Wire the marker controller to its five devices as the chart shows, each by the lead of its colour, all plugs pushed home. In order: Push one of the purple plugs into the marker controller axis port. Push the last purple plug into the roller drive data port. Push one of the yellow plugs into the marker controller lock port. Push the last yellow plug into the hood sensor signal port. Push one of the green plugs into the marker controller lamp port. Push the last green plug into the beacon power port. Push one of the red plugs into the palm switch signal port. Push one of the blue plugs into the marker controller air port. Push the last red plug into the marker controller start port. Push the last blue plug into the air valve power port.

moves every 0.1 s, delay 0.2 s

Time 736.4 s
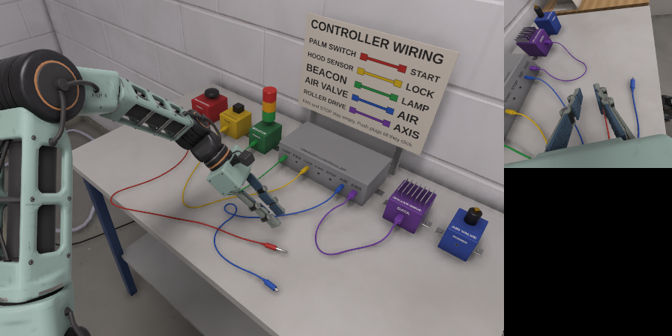C540 R515665399566572477466501406029e432560357

hold
R499501499500501501500
R500500500
hold
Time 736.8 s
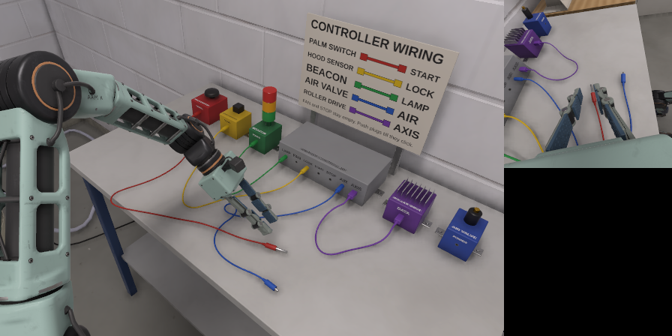C540 R512666397565572474463500407029e432560358

R500500500
hold
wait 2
R500507499
R499514498
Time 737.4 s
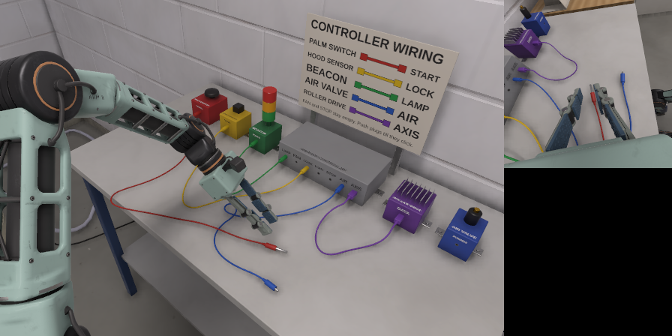C540 R512666397564572474462500407029e432560358

R498522497
R498526498500501500500
R499525498
R500521499
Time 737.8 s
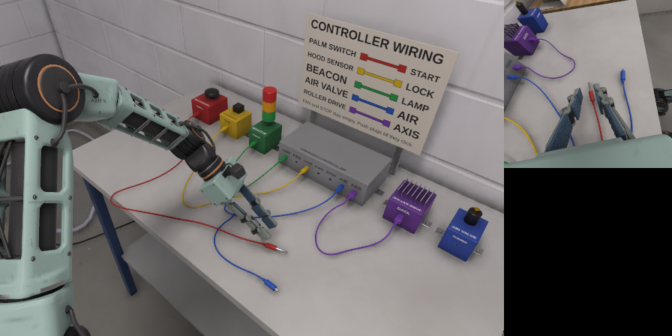C540 R511673396564572473462500408029e431564362

R499514499
R499510500
R500506500
R500503500
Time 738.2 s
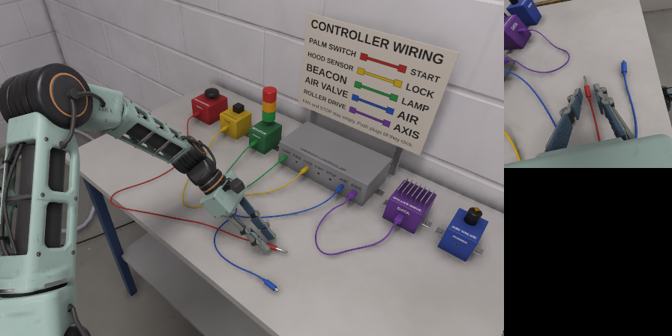C540 R511682396564572473461500408029e431569366

R500501500
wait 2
R500501500500500500490
R500500500500500500490
R500500500500500500490
